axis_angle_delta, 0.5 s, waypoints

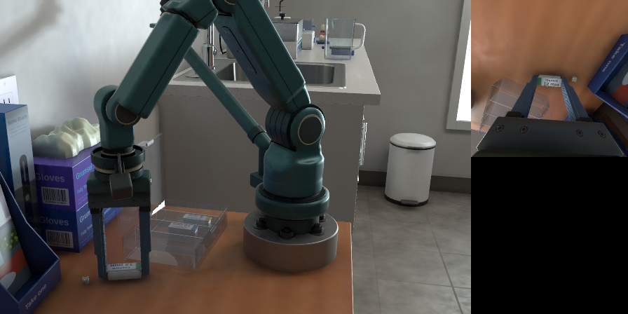R 255 -56 20, 0 0 -100, 90 -43 0, 47. Camera 499 580 397, -53 -79 -31, -83 56 1

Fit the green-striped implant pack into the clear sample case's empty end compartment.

position: -1.4 -0.3 6.0; rotation: 0.07 0.08 -0.99 4.0; gripper: 4.4
